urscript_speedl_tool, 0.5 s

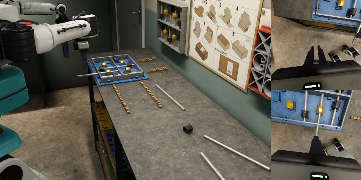R -273 506 1295, 1 100 0, 29 0 -96, 0. L -410 470 1465, -1 100 0, 54 0 -84, 17. Base. Camera 552, -1 43 90, 100 2 0

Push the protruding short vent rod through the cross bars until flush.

speedl(in_tool([-0.092, 0.000, 0.031, 0.00, 0.00, 0.00]), a=5) # right
rq_move(255) # right
speedl(in_tool([0.000, 0.000, 0.000, 0.00, 0.00, 0.00]), a=5) # left
rq_move(222) # left
set_base([0.000, 0.000, 0.000])
